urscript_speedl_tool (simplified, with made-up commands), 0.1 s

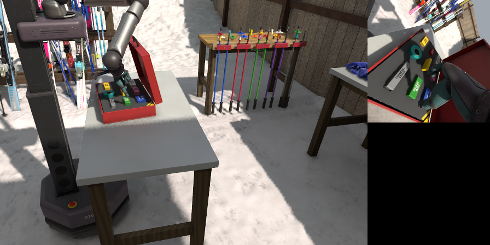R -277 567 1207, 32 94 13, -35 -1 94, 77, tips 15 1 124, 24 92 125, 6 92 125, -10 40 66, -22 39 60. Base. Camera 1471, 1 52 85, 100 -3 0

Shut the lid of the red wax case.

speedl(in_tool([0.000, 0.000, 0.000, 0.00, 0.00, 0.00]), a=5)
rq_move(52)
set_thumb([0.000, 0.000, 0.000])
set_index([0.000, 0.000, 0.000])
set_middle([0.000, 0.000, 0.000])
set_ring([0.000, 0.000, 0.000])
set_little([0.000, 0.000, 0.000])
set_base([-0.116, -0.019, 0.00])
